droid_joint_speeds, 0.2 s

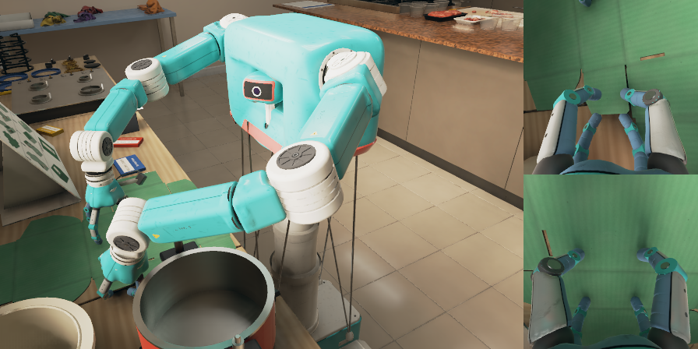R joints 81 6 -78 46 83 -78 10, 526 7 15, 1 1 -100, 71 70 1, 95, tips 0 -54 123, 54 0 123, 0 54 123, -55 0 123. L joints 65 55 -77 82 102 -48 63, 548 222 25, 18 -45 -87, -85 -51 9, 42, tips 0 27 123, 26 0 123, 0 -29 124, -27 0 123. Torso joints 484. Base. Camera 563 896 607, -39 -77 -50, -88 47 -4

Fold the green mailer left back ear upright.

[0.02, 0.02, 0.01, 0.03, 0.01, -0.02, 0.01, 0.25, 0.000, 0.000, 0.000, 0.000, 0.000, 0.000, 0.000, 0.000, 0.000, 0.000, 0.000, 0.000, 0.19, 0.18, -0.39, 0.47, -0.58, 0.62, 1.27, 0.78, 0.000, 0.000, 0.000, 0.000, 0.000, 0.000, 0.000, 0.007, -0.001, 0.000, 0.000, 0.000, -0.010, 0.000, 0.000, 0.00]
